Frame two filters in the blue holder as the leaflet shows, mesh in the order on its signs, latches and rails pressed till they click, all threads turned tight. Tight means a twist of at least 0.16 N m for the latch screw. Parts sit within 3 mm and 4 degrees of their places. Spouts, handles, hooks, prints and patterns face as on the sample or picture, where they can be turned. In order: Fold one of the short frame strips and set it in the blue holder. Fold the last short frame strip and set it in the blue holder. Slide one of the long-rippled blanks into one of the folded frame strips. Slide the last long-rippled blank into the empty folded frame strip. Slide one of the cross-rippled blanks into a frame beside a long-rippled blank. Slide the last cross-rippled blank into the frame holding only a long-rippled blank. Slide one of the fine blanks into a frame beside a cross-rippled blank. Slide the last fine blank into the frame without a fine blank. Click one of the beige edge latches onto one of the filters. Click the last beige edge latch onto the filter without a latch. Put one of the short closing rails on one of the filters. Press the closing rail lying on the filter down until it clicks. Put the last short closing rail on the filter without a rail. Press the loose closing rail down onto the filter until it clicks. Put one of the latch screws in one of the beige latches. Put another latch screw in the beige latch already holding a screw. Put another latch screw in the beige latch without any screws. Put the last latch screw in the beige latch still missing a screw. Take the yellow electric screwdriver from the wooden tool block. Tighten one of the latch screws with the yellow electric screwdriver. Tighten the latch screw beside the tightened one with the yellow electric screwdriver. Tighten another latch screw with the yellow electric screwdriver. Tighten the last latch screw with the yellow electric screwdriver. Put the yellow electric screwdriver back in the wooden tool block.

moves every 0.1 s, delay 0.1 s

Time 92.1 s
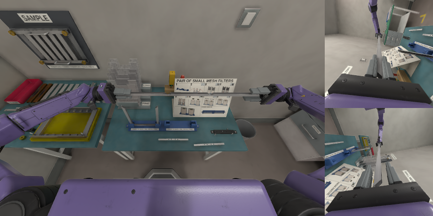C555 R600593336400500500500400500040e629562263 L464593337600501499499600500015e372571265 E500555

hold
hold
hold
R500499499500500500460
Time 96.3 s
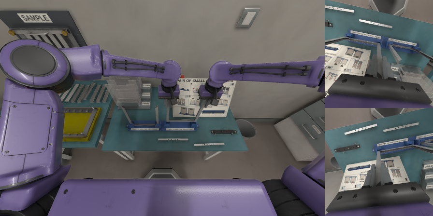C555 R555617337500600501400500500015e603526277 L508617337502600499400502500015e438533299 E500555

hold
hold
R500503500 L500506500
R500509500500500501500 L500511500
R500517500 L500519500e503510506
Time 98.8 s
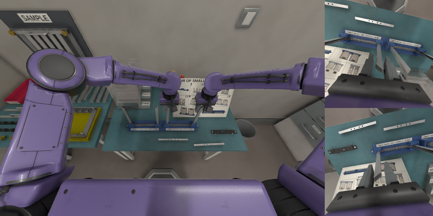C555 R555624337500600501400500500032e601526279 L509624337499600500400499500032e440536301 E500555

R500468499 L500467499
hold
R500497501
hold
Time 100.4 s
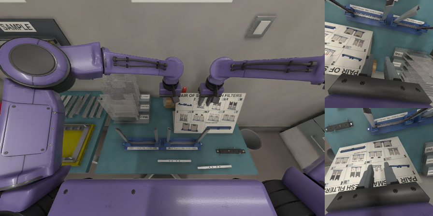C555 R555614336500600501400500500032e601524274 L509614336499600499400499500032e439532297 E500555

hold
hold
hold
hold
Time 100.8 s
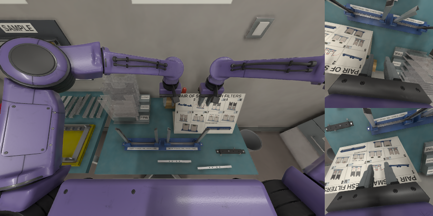C555 R555613337500600501400500500032e601524277 L509613337499600500400499500032e439532300 E500555

R519499501 L494485504500508500491
R538496499 L488469506501516500500
R554494498e531512477 L478462513501522500500
R558495498499500500500e532515475 L470467519501524500500
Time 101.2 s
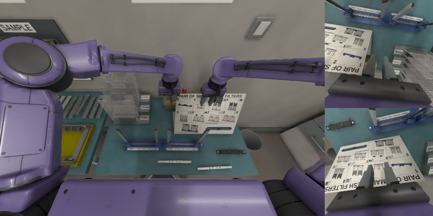C555 R560613337500600501400500500032e604524273 L507609338500600500400500507023e437531298 E500555

R559496499e530516476 L462477525501524501500
R559496500e527516476 L457485528501524501500
R559495500e524516477 L455490528501524501500
R556495499e521517480 L455493528501524501500
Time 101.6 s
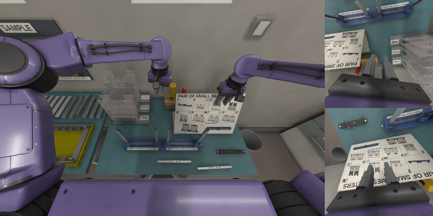C555 R579611337500600500400500500032e615530265 L496600345499600502406499535023e427532298 E500555

R540497499e513511487 L455496527501525501500
L455498528502525501500
R507500500 L454500529502524501500e475519501
L453501529502524501500
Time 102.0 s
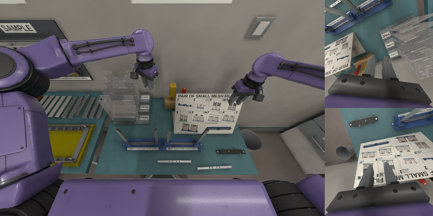C555 R594610336500600500400500500032e620534260 L479598356500600504422497563023e415538298 E500555

L454500528501524501500
L455500528501524502500
L456499528501524502500
L455501529502524502500e487517501
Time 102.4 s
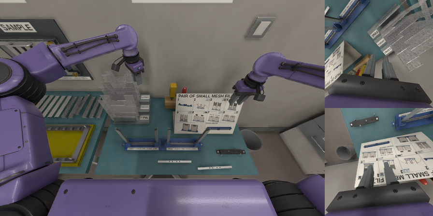C555 R594610336500600500400500500032e620534259 L464598366500600505443496582023e410543298 E500555

L454501529502525501500e488518502
L454502528502525502500e491518503
L454502528502524502500
L455504528502524502500
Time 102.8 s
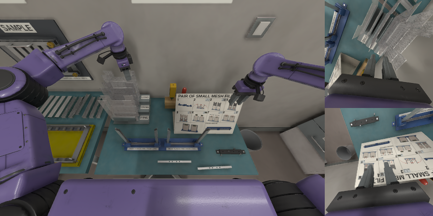C555 R594610336500600500400500500032e620534259 L450599374500600507465494594023e407548299 E500555

L457508527502524502500
L460514525501523502500
L472527518501517502500
L485536510
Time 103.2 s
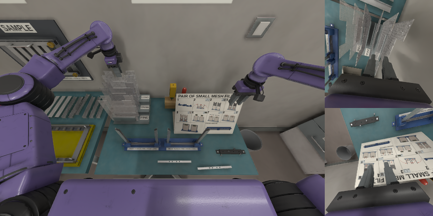C555 R594610336500600500400500500032e620534260 L436601383500600508492492599023e407553300 E500555

L496531503e495516501
hold
hold
hold
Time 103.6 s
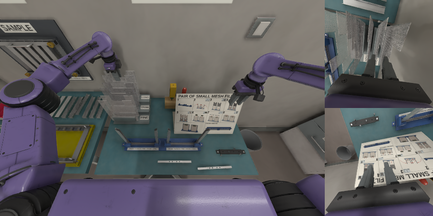C555 R594610336500600500400500500032e620534259 L432611386500600509501491600023e406559301 E500555

hold
hold
L501506499
L502512497
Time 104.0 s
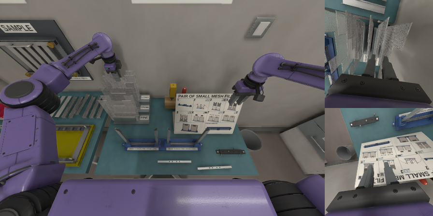C555 R594610336500600500400500500032e620534259 L432611386500600509500491600023e406559301 E500555

L502516497
L501515498
L500513500
L500511500
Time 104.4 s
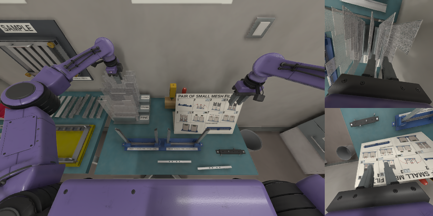C555 R594610336500600500400500500032e620534260 L433616385500600509500491600023e405560301 E500555

L500508500500500499500
hold
hold
hold
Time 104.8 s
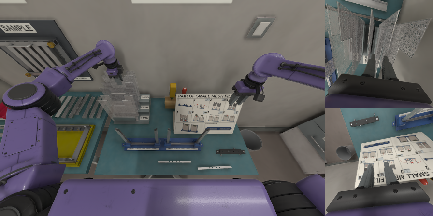C555 R594610336500600500400500500032e620534260 L432618385500600509500491600023e405561301 E500555

L500500499500500500478
hold
hold
hold
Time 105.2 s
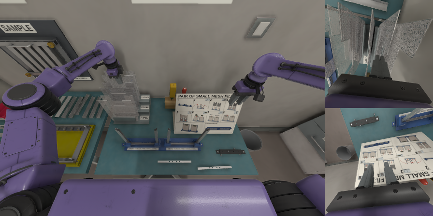C555 R594610336500600500400500500032e620534260 L433619385500600508500492600002e405561301 E500555

hold
hold
L500483501
L500466501
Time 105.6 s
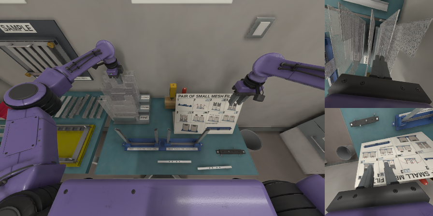C555 R594610336500600500400500500032e620534259 L432619385500600507500493600002e405561301 E500555

L500448501
L500444500e504480498
L500440501e508479499
L500436502e513477500
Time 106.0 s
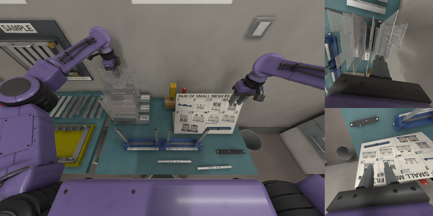C555 R594610337500600500400500500032e620534260 L432601385500600509500491600001e407554301 E500555

L500433500499500500500e522474502
L503431497e527473503
L509433492499500499500
L516436487499500499500
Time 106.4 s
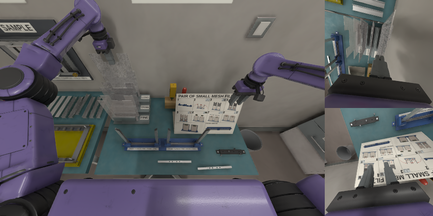C555 R594610336500600500400500500032e620534259 L433581385501600508500492600001e413548301 E500555

L526444479
L535454471
L543467464499500500500
L548477459498500499500e491481486
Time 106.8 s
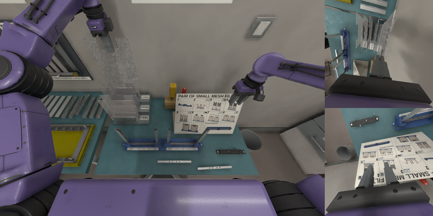C555 R594610336500600500400500500032e620534259 L444561376501600507500493600001e417536298 E500555

L550487457e490485487
L552493456498500499500e492487489
L553498456498500499500
L553500455
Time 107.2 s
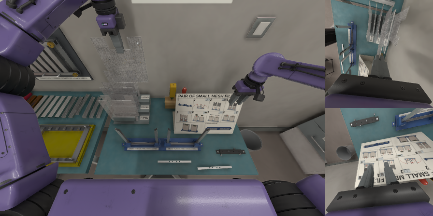C555 R594610336500600500400500500032e620534259 L461558362502600506500494600001e415531294 E500555

L554501455498500499500
L554501455e508488494
L554501455498500499500e512489495
L554501455e515489496
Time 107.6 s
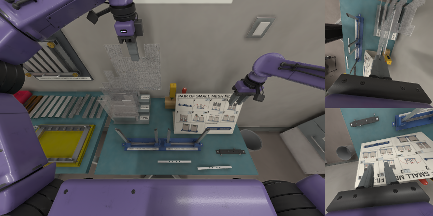C555 R594610336500600500400500500032e620534260 L476558349502600505500495600001e416528291 E500555

L554501455498500498500
L554500456
L553500456
L553500456499500499500e528488496
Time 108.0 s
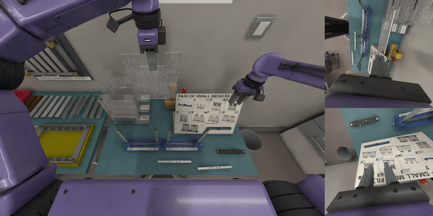C555 R594610336500600500400500500032e620534260 L497558332504600503500497600001e424522289 E500555

L553501456498500499500e530490496
L554502456e532491496
L553504456e534491495
L553506456499500499500
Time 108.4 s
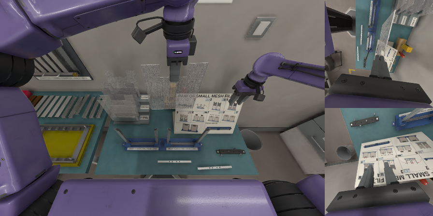C555 R594610336500600500400500500032e620534259 L515558317504600502500498600001e435518288 E500555

L549514458499500498500
L544522463
L529525475
L515522488499500499500
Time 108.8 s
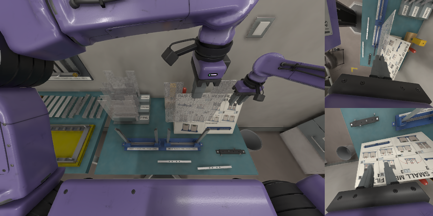C555 R594610336500600500400500500032e620534260 L528563305505600501500499600001e443517286 E500555

L504514497
hold
hold
hold
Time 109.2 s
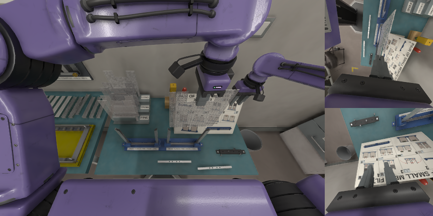C555 R594610336500600500400500500032e620534259 L531568304506600500500500600001e446518287 E500555

hold
L500507499
L500513499500501500500e499506506
L500517499
